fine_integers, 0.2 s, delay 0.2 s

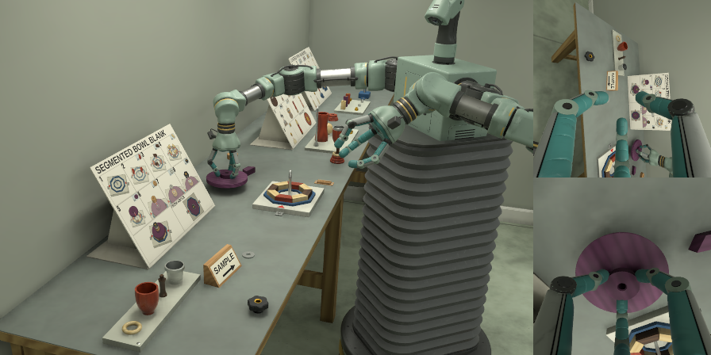R 634 -308 58, 0 0 -100, -99 13 0, 44, tips 0 -30 146, 25 15 146, -27 15 146. L 525 351 341, 81 -11 -57, 58 6 81, 45, tips 0 30 146, 26 -16 147, -26 -16 147. Base. Camera 1123 1477 778, -31 -88 -37, -94 33 1
63373,-30813,5841,20685,-23639,12,4382,0,-2961,14613,2549,1498,14626,-2657,1508,14603,52467,35089,34064,16124,16101,7159,4495,0,3035,14638,2633,-1556,14659,-2621,-1555,14687,0,0,0

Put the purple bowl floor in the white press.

59861,-27407,14375,20689,-23640,9,2889,0,-1424,14051,602,323,13724,-840,455,13814,52404,35113,34088,16122,16095,7169,4523,0,3025,14638,2623,-1559,14664,-2651,-1557,14695,3,2,4
